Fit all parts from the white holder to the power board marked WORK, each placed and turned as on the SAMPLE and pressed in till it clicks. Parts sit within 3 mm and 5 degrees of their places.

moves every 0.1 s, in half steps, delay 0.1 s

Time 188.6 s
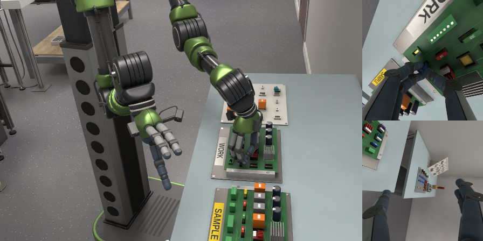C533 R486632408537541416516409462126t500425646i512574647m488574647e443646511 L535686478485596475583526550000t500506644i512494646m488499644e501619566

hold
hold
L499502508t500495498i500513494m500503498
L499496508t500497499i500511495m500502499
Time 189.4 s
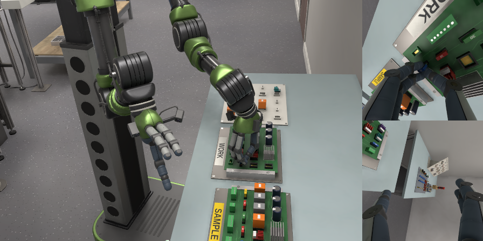C533 R487632408537541416516409462126t500425646i512574647m488574647e443646511 L535686478485596475583526550000t500507645i512493646m488499644e501619566

Lt500499500m500499501
Lt500499500i500506498
hold
L499500504t500498499i500508497m500501500
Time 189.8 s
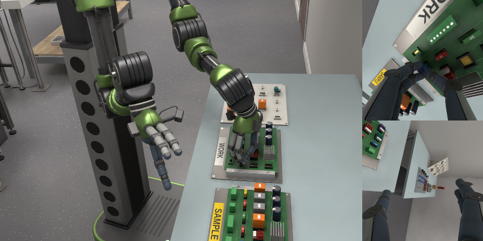C533 R487632408537541416516409462126t500425646i512574647m488574647e443646511 L535686479485596475583526550000t500507645i512493646m488498645e501619566

Lt500497498i500509496m500502499
hold
L499504504
L499508504t500496499
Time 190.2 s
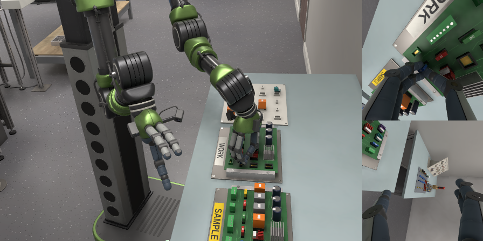C533 R487632408537541416516409462126t500425646i512574647m488574647e443646511 L535686479485596475583526550000t500507644i512493646m488499644e501619566

L499512506i500508497
L499512506t500497499m500501500
L499512508
hold
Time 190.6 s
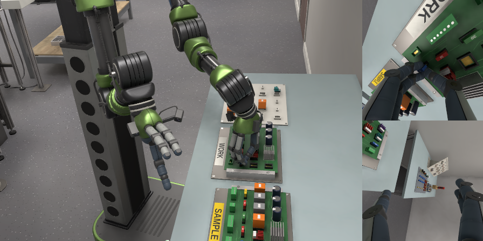C533 R486632408537541416516409462126t500425646i512574647m488574647e443646511 L535686478485595474583526550000t500506644i512493646m488499644e501619566

hold
L499502506
L499494504
L499488504
